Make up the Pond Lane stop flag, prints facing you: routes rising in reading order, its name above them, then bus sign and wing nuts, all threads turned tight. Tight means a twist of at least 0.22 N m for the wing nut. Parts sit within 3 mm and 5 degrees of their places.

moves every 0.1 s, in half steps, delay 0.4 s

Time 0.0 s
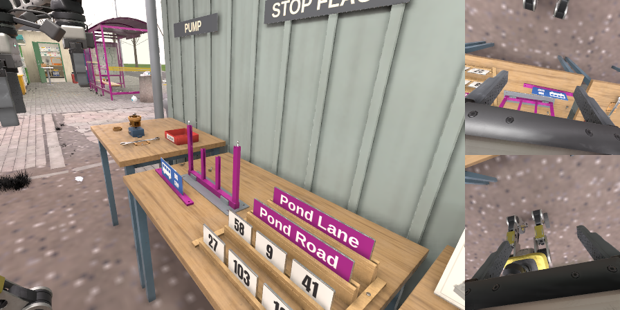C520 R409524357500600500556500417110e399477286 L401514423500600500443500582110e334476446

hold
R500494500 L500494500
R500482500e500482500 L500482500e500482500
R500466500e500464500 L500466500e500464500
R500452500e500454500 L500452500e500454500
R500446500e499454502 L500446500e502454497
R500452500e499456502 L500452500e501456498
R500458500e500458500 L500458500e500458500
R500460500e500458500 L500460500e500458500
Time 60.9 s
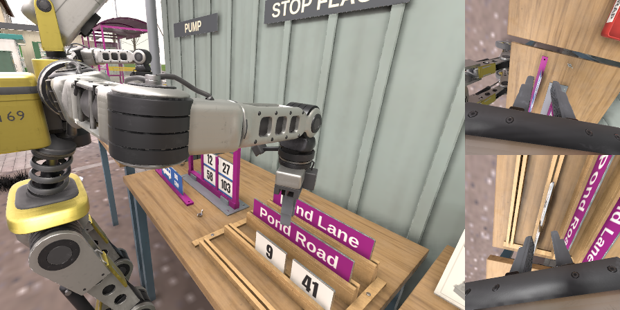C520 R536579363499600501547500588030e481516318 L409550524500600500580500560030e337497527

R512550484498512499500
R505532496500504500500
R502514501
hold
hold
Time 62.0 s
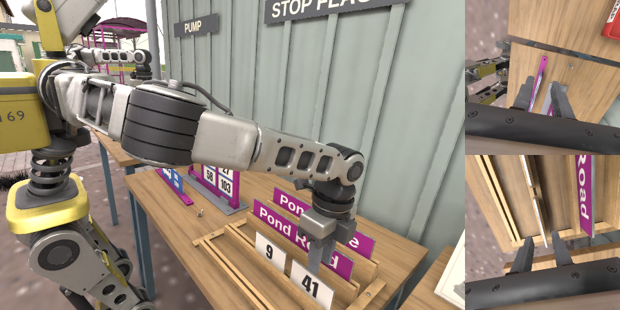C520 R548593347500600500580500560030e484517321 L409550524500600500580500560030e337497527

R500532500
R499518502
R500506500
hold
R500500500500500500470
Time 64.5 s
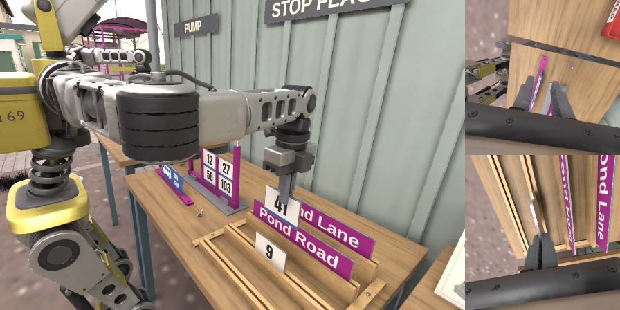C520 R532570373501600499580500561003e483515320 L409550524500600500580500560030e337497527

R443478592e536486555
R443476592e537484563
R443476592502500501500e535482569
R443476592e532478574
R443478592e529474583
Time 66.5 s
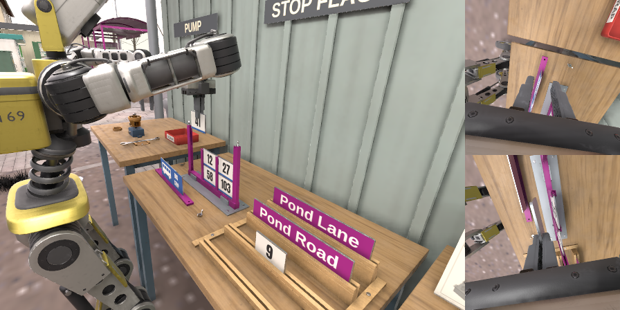C520 R472545473500600499580500561003e495495402 L409550524500600500580500560030e337497527

R514512546
R518512532
R511508516
R504502505
R502500501501500498500
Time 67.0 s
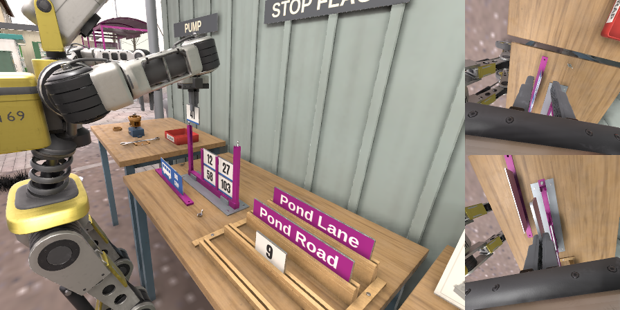C520 R466544493499600500580501560003e482495422 L409550524500600500580500560030e337497527

hold
hold
R500508500
R499516502
R499524502498498499500
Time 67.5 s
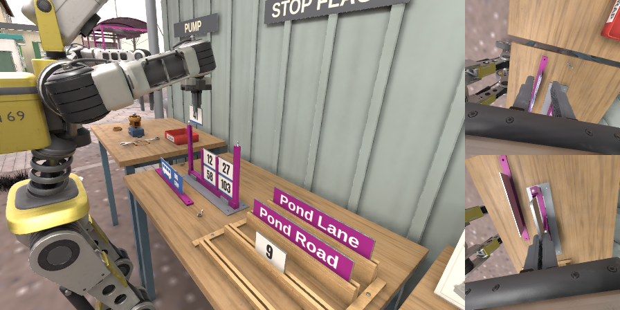C520 R468545496500600500580500560003e479497425 L409550524500600500580500560030e337497527

R497526501
R499526502
R500528500
R500542500
R500556500
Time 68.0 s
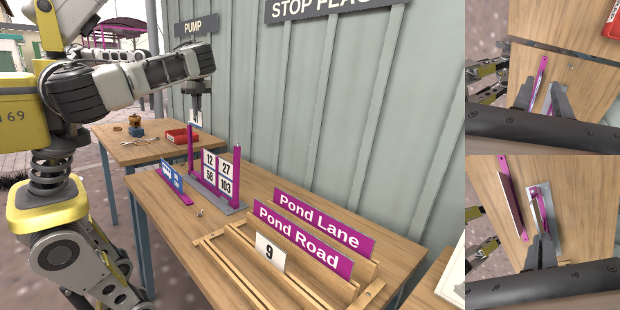C520 R468549496501600500579500561003e480498425 L409550524500600500580500560030e337497527

R500568500
R500574500
R500576500
R500578500
R500578500
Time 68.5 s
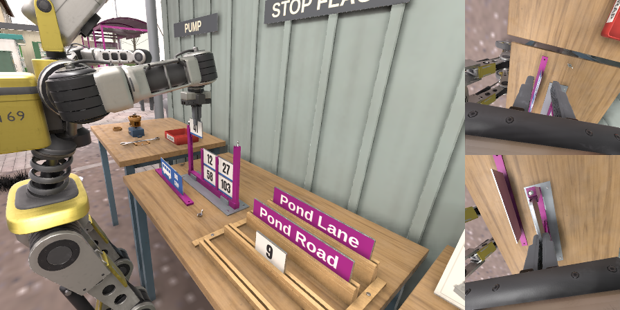C520 R468560496501600500579500561003e481503426 L409550524500600500580500560030e337497527

R500576500
R500576500
R500576500
R500572500
R500562500
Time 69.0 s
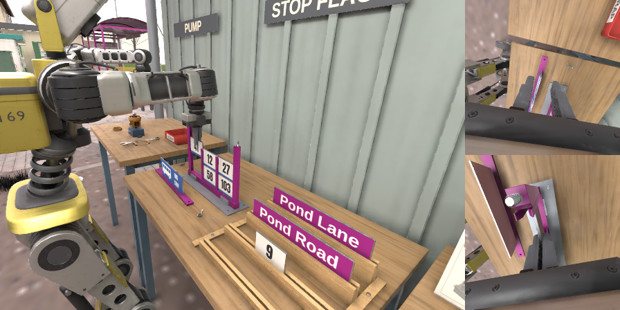C520 R468581496501600500579500561003e481514427 L409550524500600500580500560030e337497527

R500546500
R500528500
R500512500
hold
R500500500
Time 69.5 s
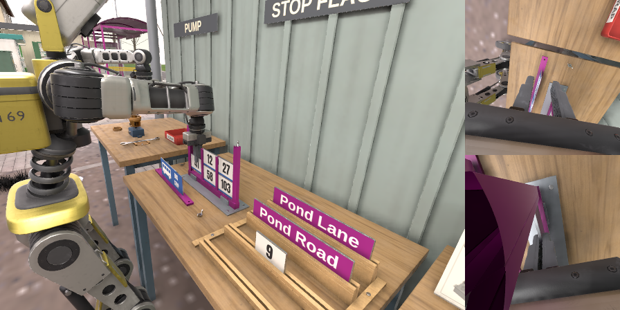C520 R468600496501600499580500561003e479524428 L409550524500600500580500560030e337497527

hold
R500500500500500500527
hold
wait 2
R500496500
R500482500
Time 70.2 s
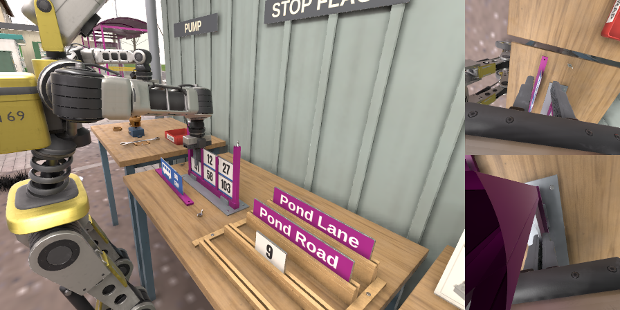C520 R468603496501600500579500561011e478527428 L409550524500600500580500560030e337497527

R498464499
R493442493
R481424486
R457428467
R438444448
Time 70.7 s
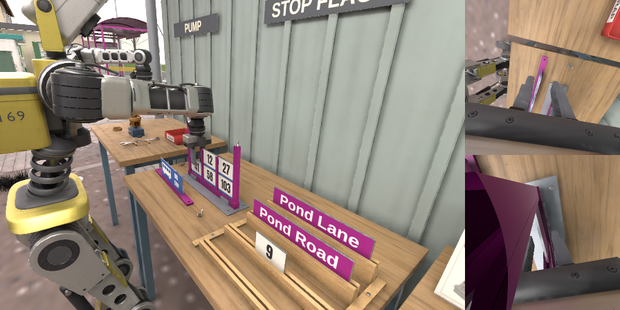C520 R468600496501600500579500561030e478526428 L409550524500600500580500560030e337497527

R451462442e523448474
R476476443e508406479
R491484443499500502500e490376482
R508488434e492390471
R536494419e521434443
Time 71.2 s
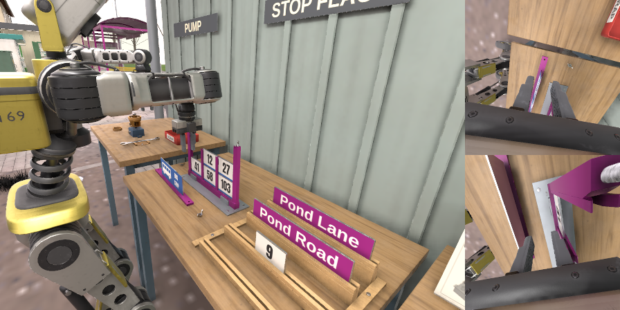C520 R458583488501600500579499561030e484515424 L409550524500600500580500560030e337497527

R559498407e544466421
R568500405
R567500407
R566500409
R568500408
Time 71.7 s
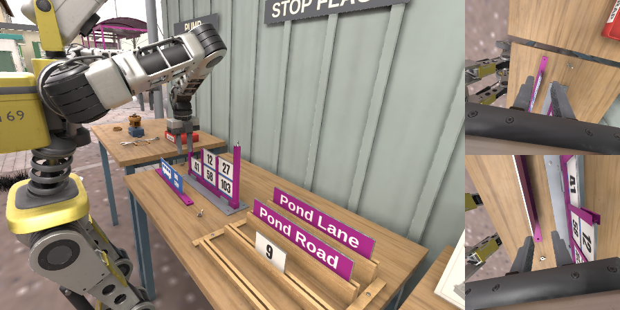C520 R461580469501600500579499561030e486490415 L409550524500600500580500560030e337497527

R567500407
R567500407e525520384
R566500409500502500500e523548371
R567502407e514564367
R567500407e499568372
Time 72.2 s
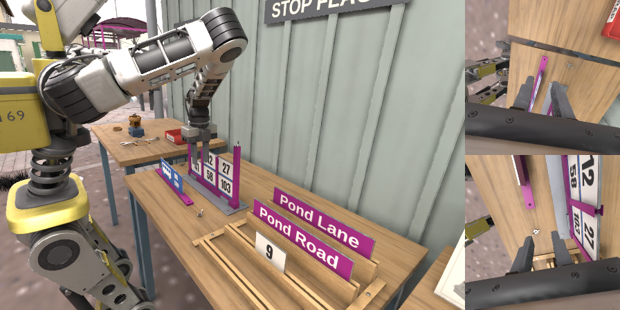C520 R478580444500600500579500561030e497487389 L409550524500600500580500560030e337497527

R567500407498500499500e484560377
R568500405e472546393
R567502407e464540402
R567500407e459538411
R567500407
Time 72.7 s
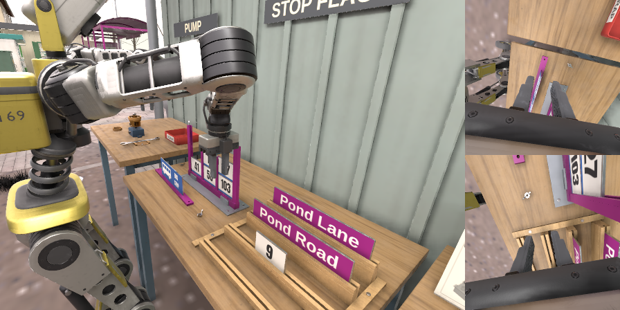C520 R496580419500600501580500560030e501499355 L409550524500600500580500560030e337497527

R568500408
R567502407
R567504407
R561518416
R548544433
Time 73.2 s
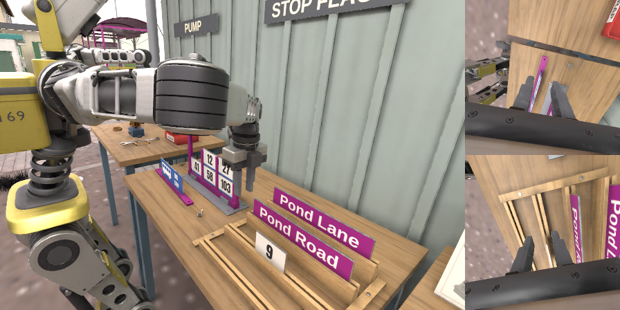C520 R514580394500600500580500560030e491510329 L409550524500600500580500560030e337497527

R533558454
R516552477
R506536494
hold
R500504500
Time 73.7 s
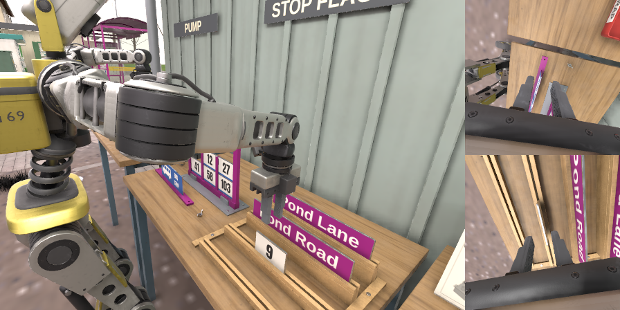C520 R529586373500600500580500560030e483515319 L409550524500600500580500560030e337497527

hold
hold
R499512502
R501526503
R499540502
R501544503
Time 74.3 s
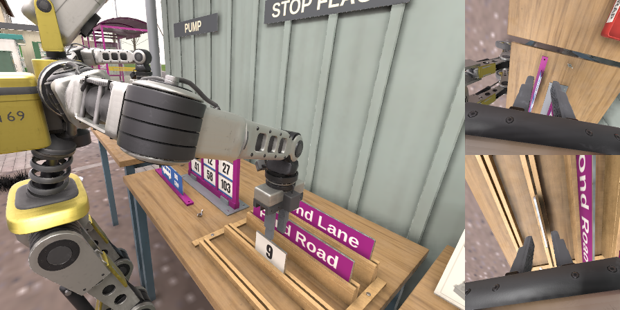C520 R530593371500600500580500560030e484516320 L409550524500600500580500560030e337497527

R502540501
R500532500
R499518502
hold
hold
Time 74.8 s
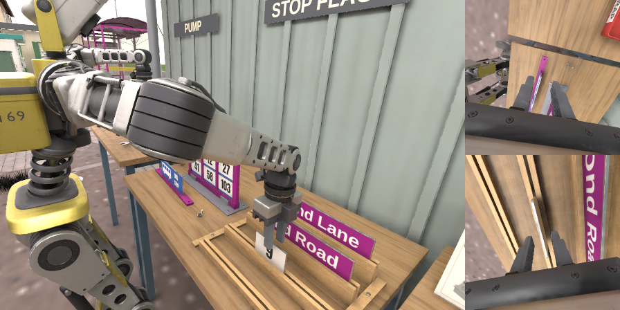C520 R530601371500600500580500560030e486516322 L409550524500600500580500560030e337497527

R500498500500500500470
hold
hold
hold
R500498500
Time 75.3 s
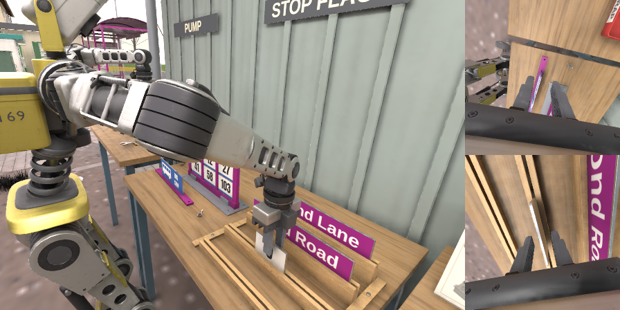C520 R530605371500600500580500560027e487516324 L409550524500600500580500560030e337497527

R500484500
R500466500
R500444500
R499424502
R494406510
R484400526
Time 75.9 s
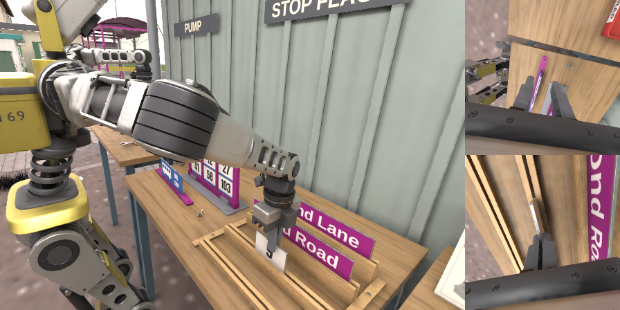C520 R530603371500600500580500560003e487516323 L409550524500600500580500560030e337497527

R470414552
R458434573
R451452587
R445464593
R443472596
